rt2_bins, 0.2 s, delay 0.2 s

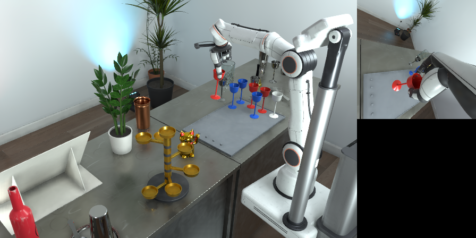R 659 -112 360, -10 -14 -99, 81 -58 0, 30, tips 22 31 176, 21 101 178, 9 63 90, -14 60 80, -31 60 72. Base. Camera -532 1072 1115, 67 -52 -53, -61 -79 0

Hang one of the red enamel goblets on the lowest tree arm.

0 117 165 148 132 126 136 227 128 128 128 128 128 128 128 128 128 128 128 128 128 128 128 128 128 128
